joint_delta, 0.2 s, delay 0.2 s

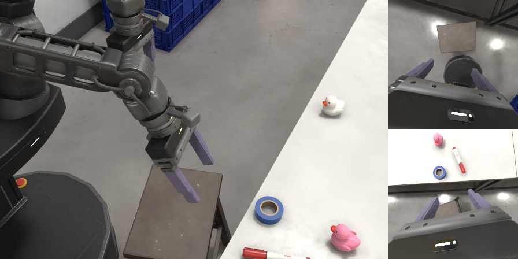R joints -43 49 -23 68 -8 50 19, 665 66 911, 42 10 -90, 18 -98 -3, 86. L joints 5 -5 10 117 -20 71 12, 394 242 931, 0 0 -100, 0 -100 0, 110. Torso joints 429. Camera 941 -417 1623, -35 60 -72, 87 49 -2

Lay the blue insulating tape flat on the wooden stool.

R512598502460472289497500 L500500500500500500500500
